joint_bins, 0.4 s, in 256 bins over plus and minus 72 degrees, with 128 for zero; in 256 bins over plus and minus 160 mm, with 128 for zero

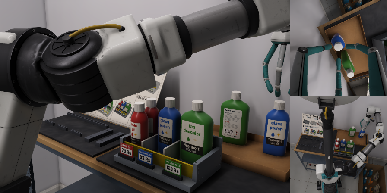R joints 130 55 -126 52 -71 96 62, 622 -527 1019, 0 0 -100, -33 94 1, 50, tips 0 -31 200, 27 16 199, -27 16 199. Torso joints 266. Base. Camera -334 -478 1232, 89 37 -26, 38 -92 0

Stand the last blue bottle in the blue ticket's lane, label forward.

127 129 131 128 126 129 128 73 128 128 128 128 128 128 128 128 128 128 128 128 128
